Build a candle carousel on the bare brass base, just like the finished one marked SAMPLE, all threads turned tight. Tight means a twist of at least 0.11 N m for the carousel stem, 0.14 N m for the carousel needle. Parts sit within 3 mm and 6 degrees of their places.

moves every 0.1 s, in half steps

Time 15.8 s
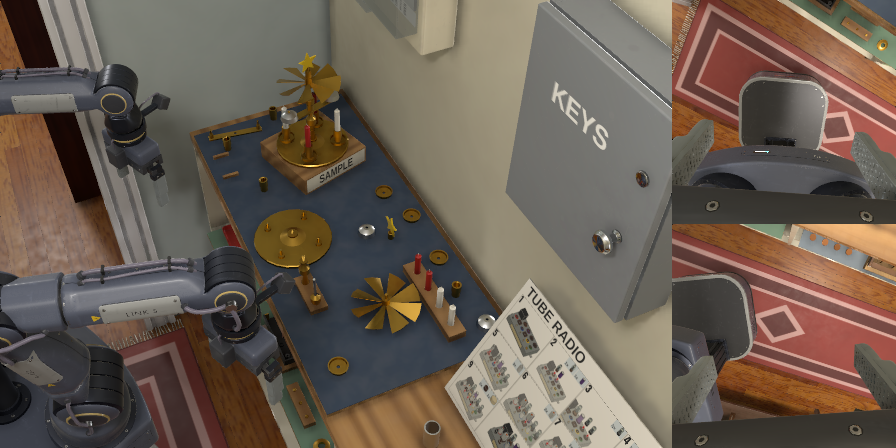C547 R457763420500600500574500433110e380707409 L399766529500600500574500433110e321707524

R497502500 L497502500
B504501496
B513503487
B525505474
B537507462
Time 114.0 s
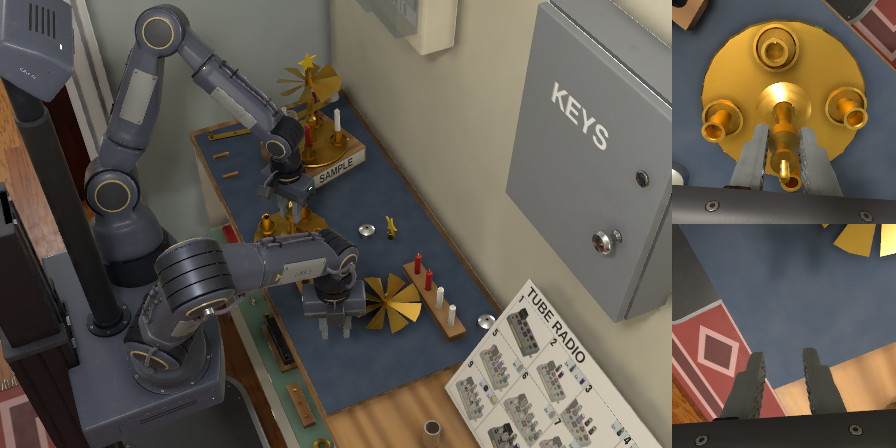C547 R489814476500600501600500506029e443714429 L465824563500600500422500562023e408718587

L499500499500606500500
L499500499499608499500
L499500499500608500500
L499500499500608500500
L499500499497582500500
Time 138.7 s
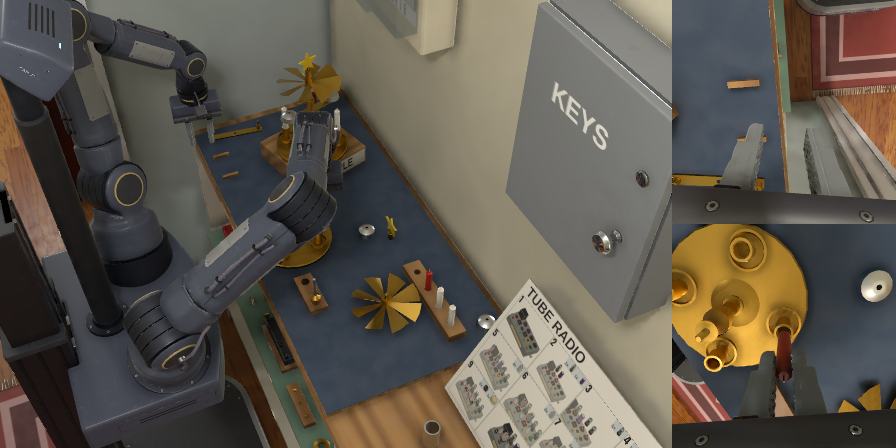C547 R479815557499600499600501505012e477735482 L411814617500600500403500476032e363708578

R497524500501500499500
R499522499
R500520497
R500516497
R497510497
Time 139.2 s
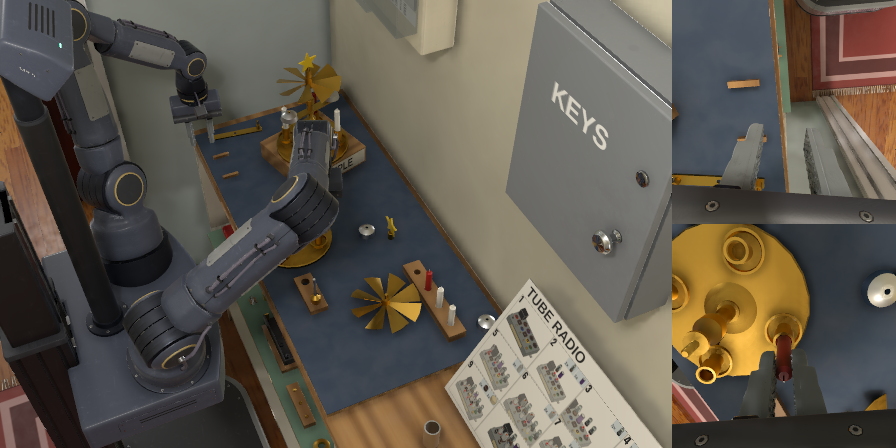C547 R479820557500600499600500505012e478737483 L411814617500600500403500476032e363708578

hold
hold
hold
R500502497500500500514
hold
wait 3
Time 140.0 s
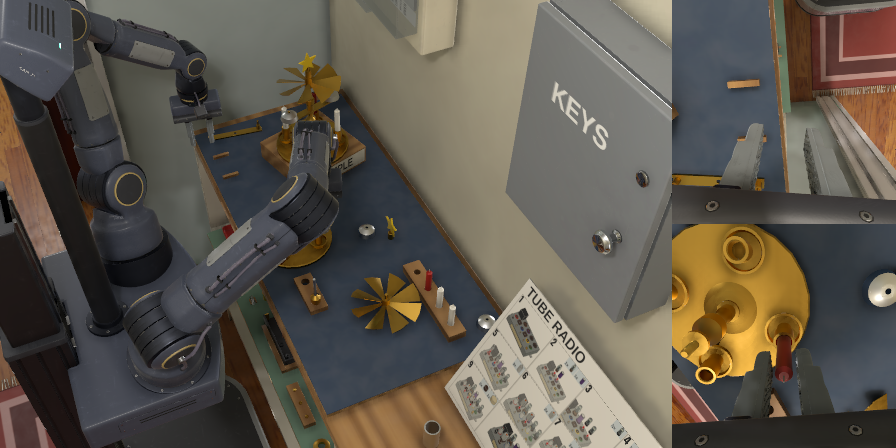C547 R479820557500600499600500505019e478737483 L411814617500600499403500476032e363708578

R499502499
R499490499
R499472499
R499458499
R499456499
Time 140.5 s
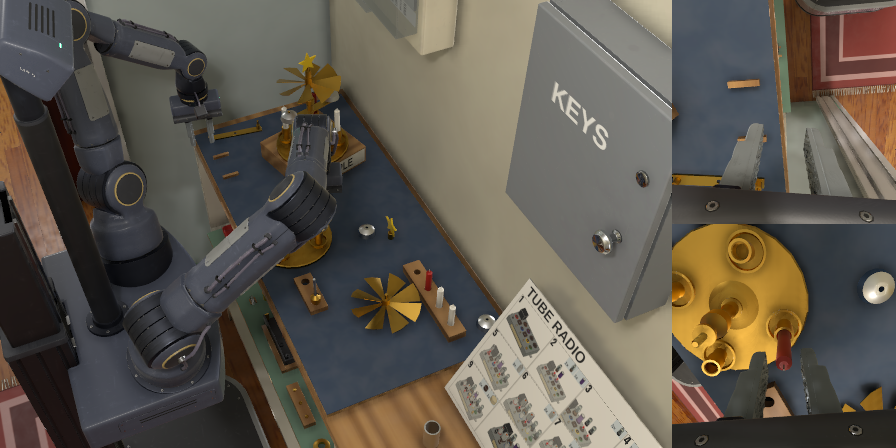C547 R479816557500600499600500505026e477735482 L411814617500600499403500476032e363708578

R504466493
R515484487
R534496477
R552502467e514508471
R567506456
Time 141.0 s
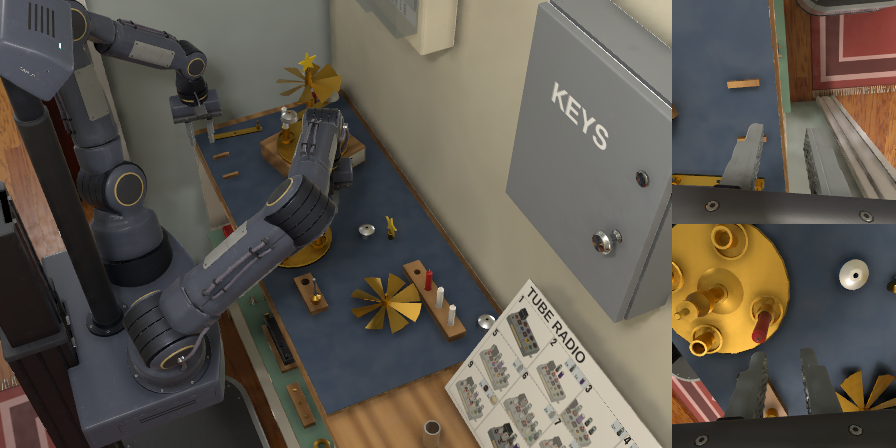C547 R486810553500600499600500505026e477734477 L411814617500600499403500476032e363708578

R580508449
R588510443
R589512442
R591512443
R590512445501500499500
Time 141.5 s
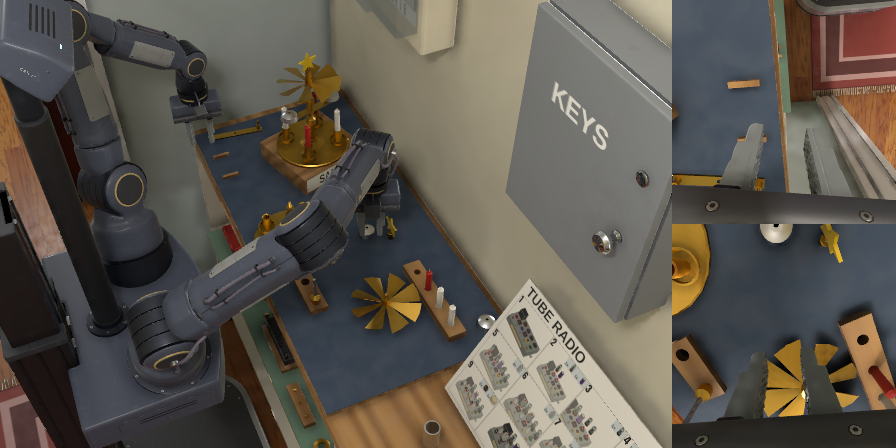C547 R510812538500600499600500505026e482738467 L411814617500600500403500476032e362708578

R588514443e519524471
R584514445e521528476
R575516451
R566516458
R550518468
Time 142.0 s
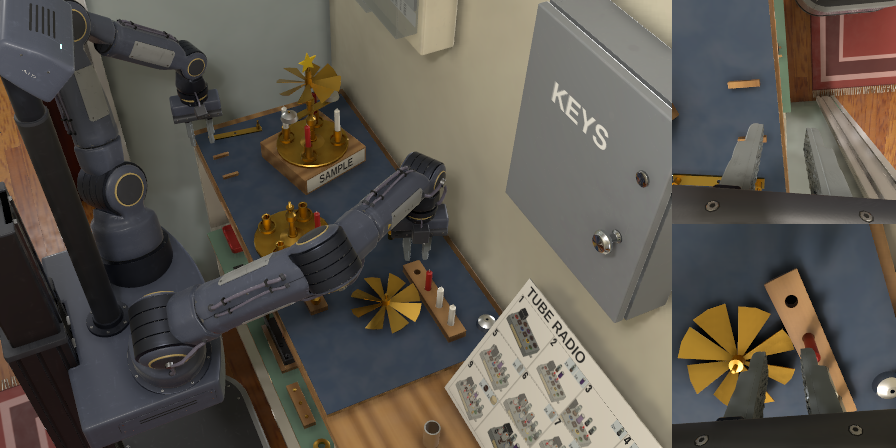C547 R531815525500600500600500505026e487745461 L411814617500600500403500476032e362708578

R536520477
R520516486
hold
hold
hold
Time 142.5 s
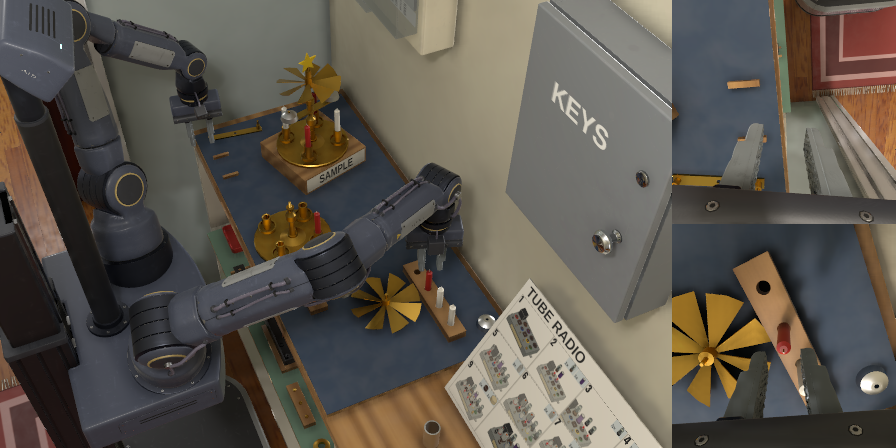C547 R538819521500600500600500505026e489748461 L411814617500600500403500476032e362708578

hold
hold
R497500500
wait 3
R499516501
R499530501
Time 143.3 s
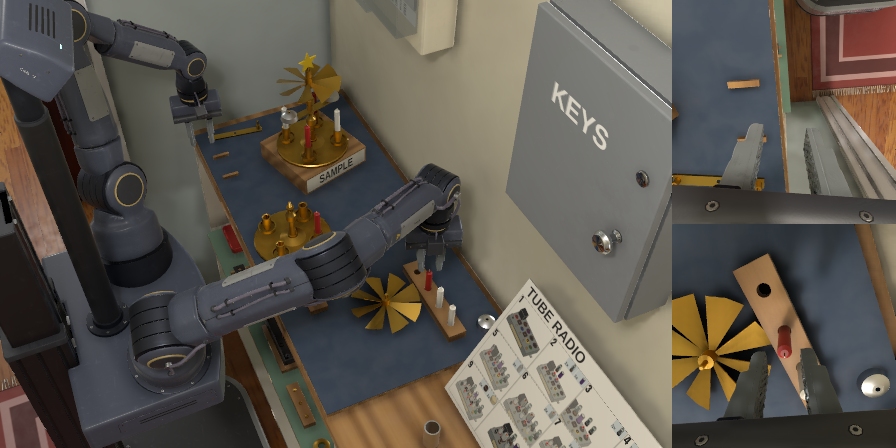C547 R538821522500600500600500505026e489748461 L411814617500600500403500476032e362708578

R500538500
R499538499
R499530499
R499522499
R499512499
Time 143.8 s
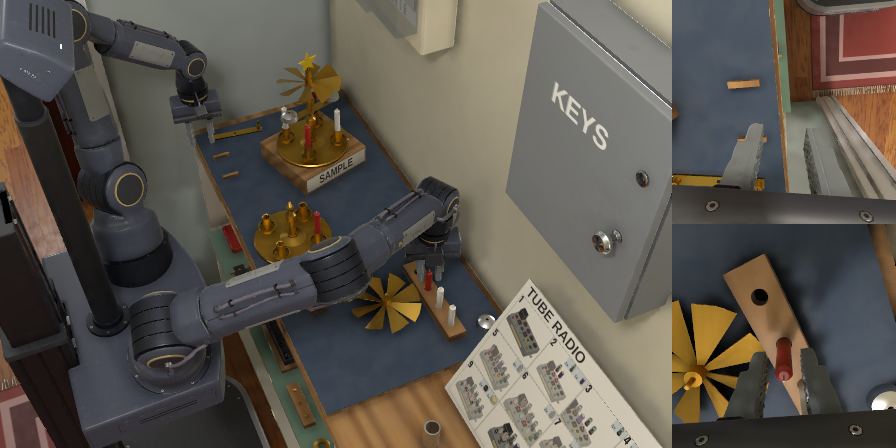C547 R538829522500600500600500505026e491751462 L411814617500600500403500476032e362708578

hold
hold
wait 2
R499502499501500501481
hold
hold
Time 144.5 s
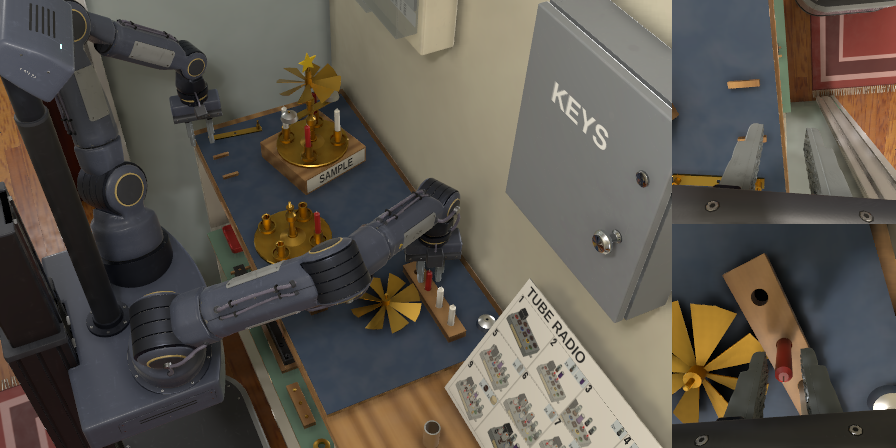C547 R538829522500600500600500505026e491752462 L411814617500600500403500476032e362708578

hold
hold
hold
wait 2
R499494499
R499484499
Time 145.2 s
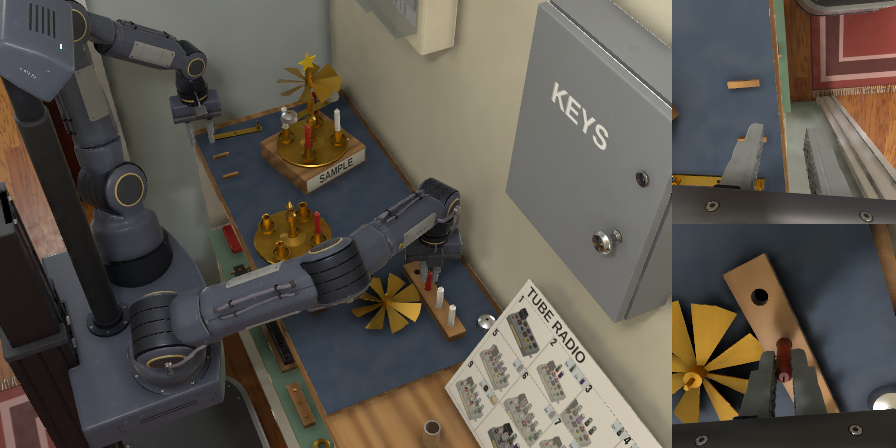C547 R538828522499600500600500505012e491752462 L411814617500600500403500476032e362708578

R497478500
R497476500
R499474499
R499472499
R492474500
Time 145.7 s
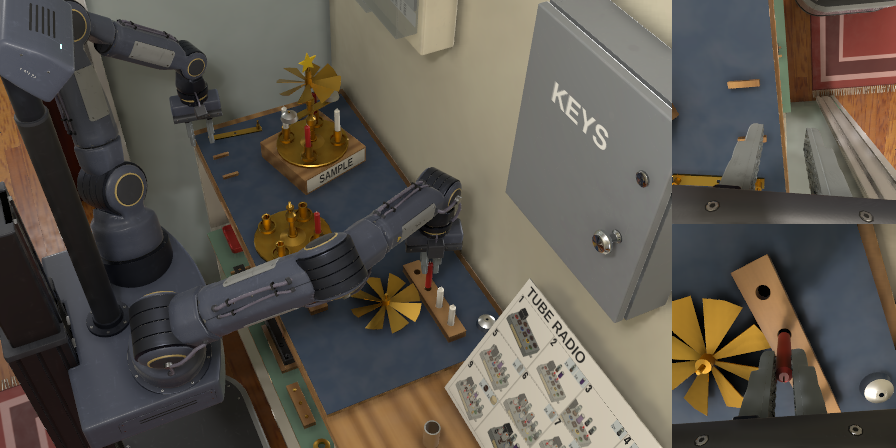C547 R538822522500600501600500505012e489749462 L411814617500600500403500476032e362708578

R477480503
R455482506e487476488
R434482511e481468485
R417482514e474460486
R401480519e470454488
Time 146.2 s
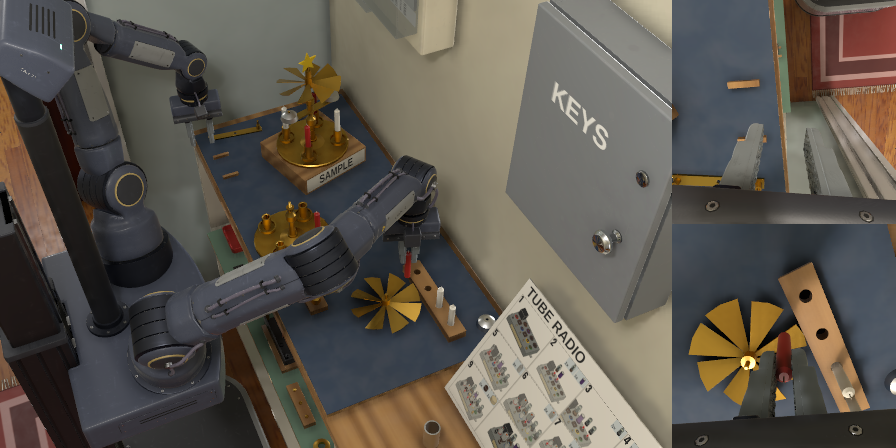C547 R524815524500600501600500505012e485741458 L411814617500600500403500476032e362708578

R393480522e469456492
R394484523
R392484529
R397482534
R400484540
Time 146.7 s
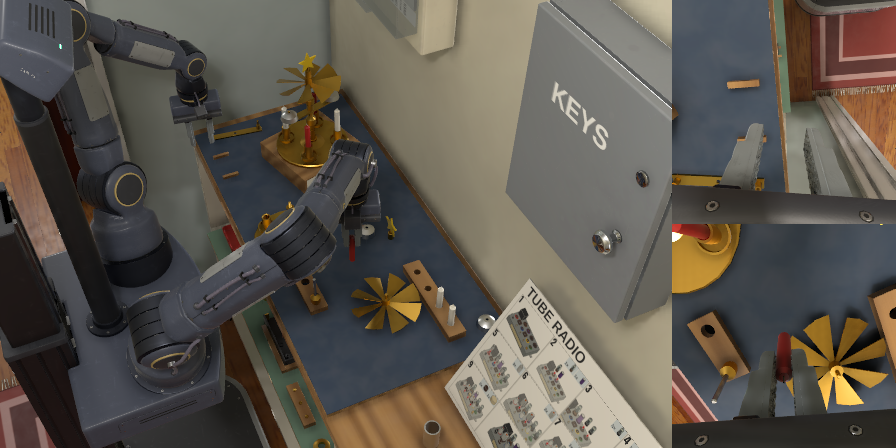C547 R498811531500600500600500505012e476730459 L411814617500600500403500476032e362708578

R403484548500500500500
R406482557
R411482561e488494553
R413486567e490500560
R416486572e484502571
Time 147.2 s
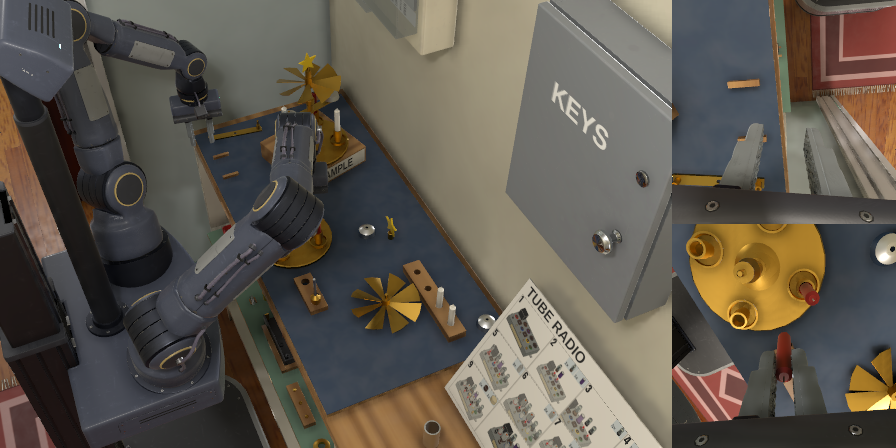C547 R470805549500600500600500505012e472727473 L411814617500600500403500476032e363708578

R422492572e482504574
R425502569e479508574
R432516562e480514570
R449530548
R468538530
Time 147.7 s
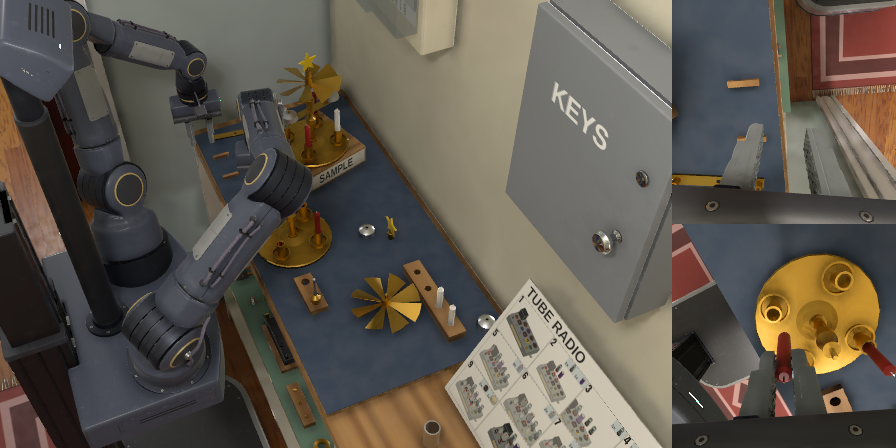C547 R451807567500600500600500505012e467731492 L410814617500600500403500476032e362708578

R483538514
R493528502
R497514497
hold
hold
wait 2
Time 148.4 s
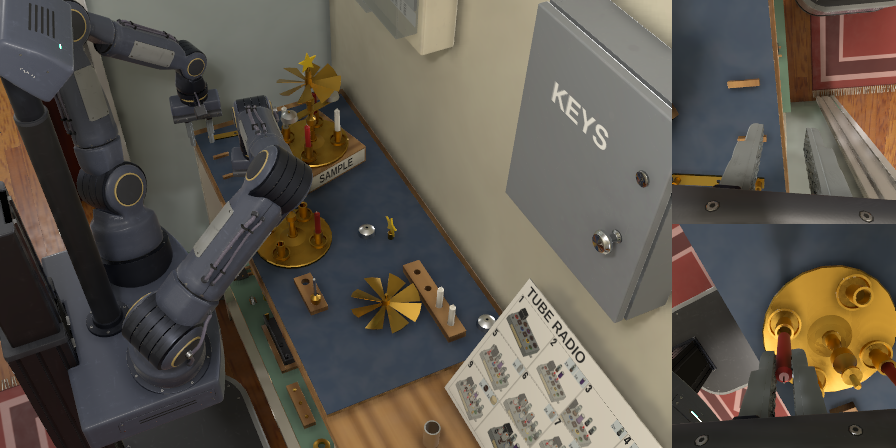C547 R449813569500600500600500505012e467733496 L411814617500600499403500476032e362708578

R500500497
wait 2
R500512497
R500524497
R500526497499500499500
R500524497
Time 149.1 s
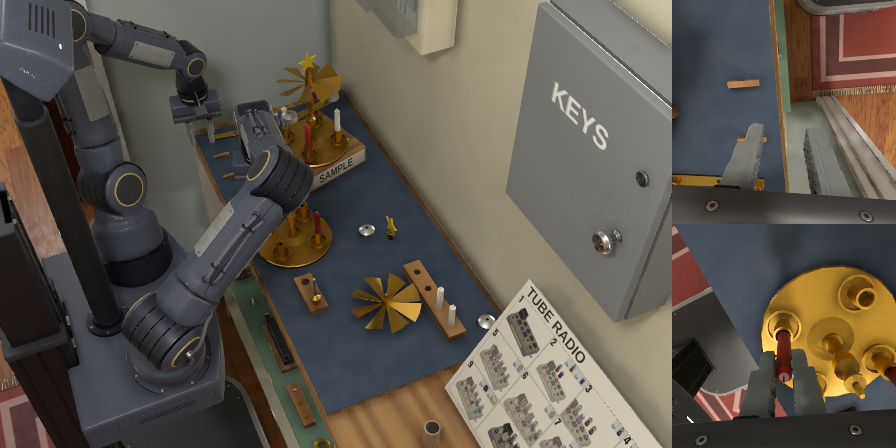C547 R450817569500600500600500505012e468734497 L411814617500600499403500476032e362708578

R497522497
R499516496
R500510497
hold
hold
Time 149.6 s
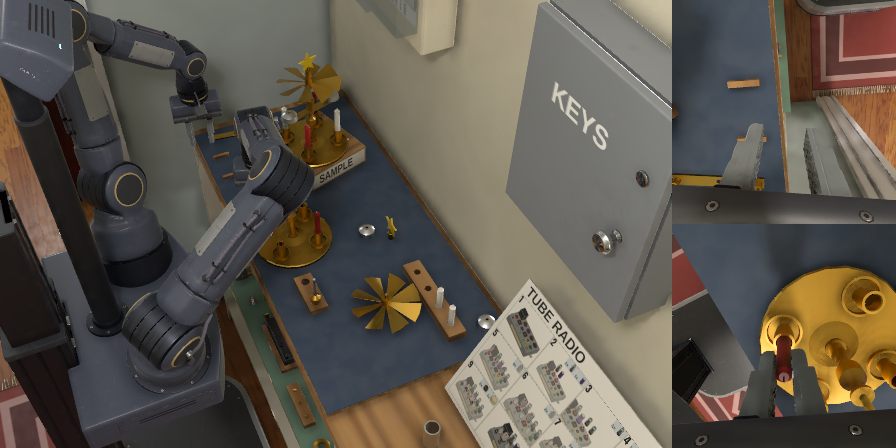C547 R449820569500600500600500505012e468735498 L411814617500600499403500476032e362708578

R500502497500500500514
hold
hold
hold
R497496497
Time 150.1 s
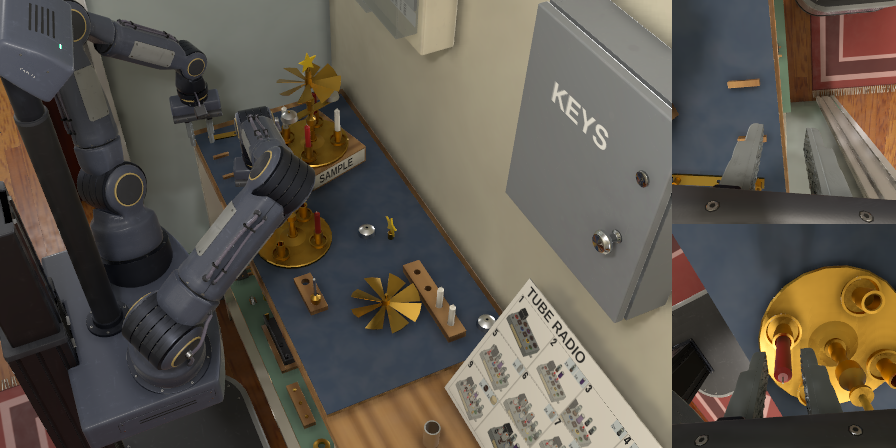C547 R450820569500600500600500505026e468735498 L411814617500600499403500476032e362708578

R497480497
R499464499
R500456497
R500456497
R504466493e500490486
